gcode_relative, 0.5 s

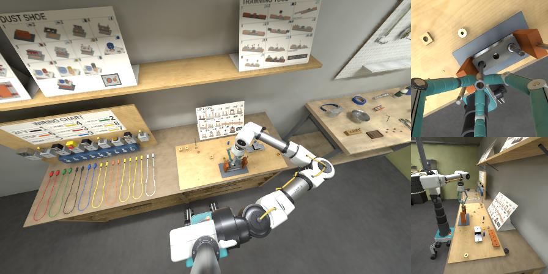R 378 -281 194, 0 6 -100, -87 -49 -3, 13, tips 0 -12 198, 11 7 199, -11 7 199. Base. Camera 49 -25 1084, 53 -11 -84, -21 -98 0

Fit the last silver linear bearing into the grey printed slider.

G91 G1 X0.0 Y-0.5 Z-5.8 A0.0 B0.0 C0.0 S0.0
